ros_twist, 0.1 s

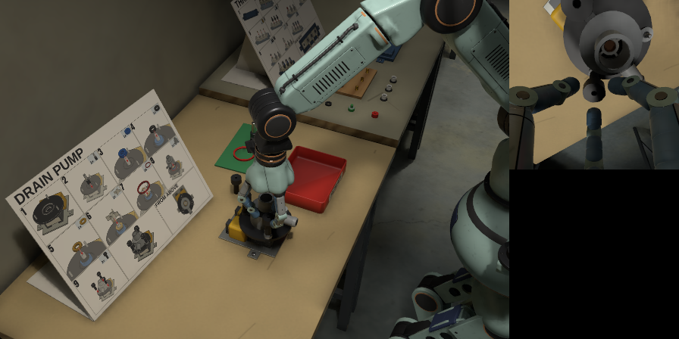R 371 375 127, 0 0 -100, -87 -49 0, 36, tips 0 -26 147, 22 13 147, -23 13 147. Base. Camera -73 1094 976, 42 -63 -65, -83 -56 1

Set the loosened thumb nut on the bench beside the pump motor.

twist: {linear: {x: 0.002, y: 0.000, z: -0.035}, angular: {x: 0.00, y: 0.00, z: 0.00}}
gripper: {position: 0.036}
thumb: {thumb_x: 0.000, thumb_y: 0.000, thumb_z: 0.000}
index: {index_x: 0.000, index_y: 0.000, index_z: 0.000}
middle: {middle_x: 0.000, middle_y: 0.000, middle_z: 0.000}
cmd_vel: {linear: {x: 0.000, y: 0.000}, angular: {z: 0.00}}
